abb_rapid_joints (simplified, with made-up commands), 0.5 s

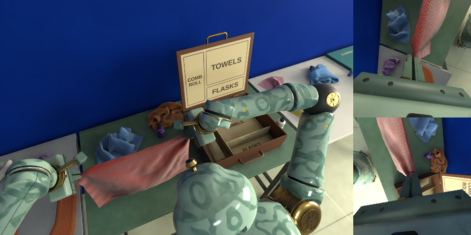R joints 152 34 -99 120 -95 86 -32, 431 -68 345, 43 21 -88, 90 0 44, 3. L joints 133 75 -77 123 146 -120 2, 432 315 345, 44 -13 -89, -90 -1 -44, 4. Torso joints 236. Base. Camera 48 104 924, 62 -21 -75, -37 -93 -5
T_ROB_R: MoveAbsJ [152.1,34.4,-99.1,120.4,-94.6,85.9,-31.7], v10, fine, tool0;
T_ROB_R: g_MoveTo 2.7;
T_ROB_L: MoveAbsJ [133.2,74.8,-77.4,122.6,146.3,-120.4,2.0], v10, fine, tool0;
T_ROB_L: g_MoveTo 3.7;
Set_torso [236.2];
Set_base [0.0,0.0,0.0];

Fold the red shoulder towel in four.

T_ROB_R: MoveAbsJ [150.0,34.9,-98.0,123.3,-92.1,86.1,-29.3], v80, fine, tool0;
T_ROB_R: g_MoveTo 3.0;
T_ROB_L: MoveAbsJ [132.8,76.9,-78.8,125.5,150.8,-122.4,4.5], v80, fine, tool0;
T_ROB_L: g_MoveTo 0.0;
Set_base [-0.1,-0.2,0.0];
